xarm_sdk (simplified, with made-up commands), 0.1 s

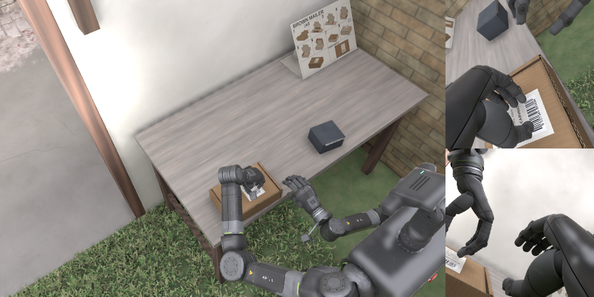R 426 5 926, 88 0 -47, 47 0 88, 50, tips 15 14 124, 21 79 125, 4 79 126, -13 80 121, -28 82 109. L 522 96 885, 1 0 -100, -3 100 0, 29, tips 15 -26 124, 21 -69 125, 4 -71 125, -12 -72 122, -28 -75 109. Base. Camera -1 580 2153, 49 -32 -81, -59 -81 -3
right.set_servo_cartesian([425.7, 5.4, 926.1, 117.8, 0.1, 89.8])
right.set_gripper_position(442)
right.move_thumb(14.8, 14.4, 124.4)
right.move_index(21.4, 79.3, 125.4)
right.move_middle(3.8, 79.3, 125.7)
right.move_ring(-12.6, 79.9, 121.5)
right.move_little(-27.6, 82.1, 109.5)
left.set_servo_cartesian([522.0, 96.2, 885.4, -179.8, 0.6, -178.1])
left.set_gripper_position(256)
left.move_thumb(15.4, -26.2, 123.5)
left.move_index(20.9, -69.4, 124.8)
left.move_middle(4.1, -70.9, 124.7)
left.move_ring(-12.4, -72.4, 122.0)
left.move_little(-27.9, -74.9, 109.5)
base.move(0.0, 0.0, 0.0)

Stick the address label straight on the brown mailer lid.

right.set_servo_cartesian([425.3, 5.5, 926.3, 117.8, 0.1, 89.8])
right.set_gripper_position(444)
right.move_thumb(15.1, 14.2, 124.4)
right.move_index(21.4, 79.4, 125.4)
right.move_middle(3.8, 79.4, 125.7)
right.move_ring(-12.6, 80.1, 121.5)
right.move_little(-27.5, 81.7, 109.4)
left.set_servo_cartesian([510.1, 96.7, 874.4, -179.8, 0.4, -178.1])
left.set_gripper_position(317)
left.move_thumb(14.8, -21.3, 123.9)
left.move_index(20.9, -71.9, 125.6)
left.move_middle(4.2, -72.1, 125.1)
left.move_little(-27.8, -74.7, 109.5)
base.move(0.2, 0.0, 0.0)
